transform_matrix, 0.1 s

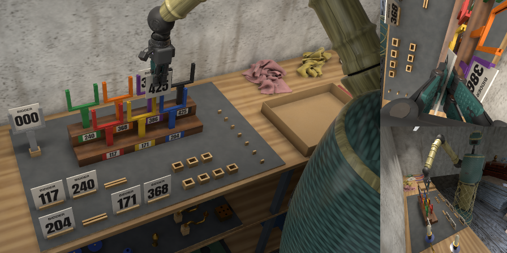R 793 -332 315, 1 -1 -100, 85 -53 1, 2. Base. Camera 152 632 1121, 35 -67 -66, -85 -52 8
matrix: 0.525 0.851 0.010 0.793 0.851 -0.525 -0.005 -0.332 0.001 0.011 -1.000 0.315; gripper: 0.002
base: 0.000 0.000 0.000

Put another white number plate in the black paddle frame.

matrix: 0.526 0.850 0.009 0.794 0.851 -0.526 -0.009 -0.380 -0.003 0.012 -1.000 0.340; gripper: 0.000
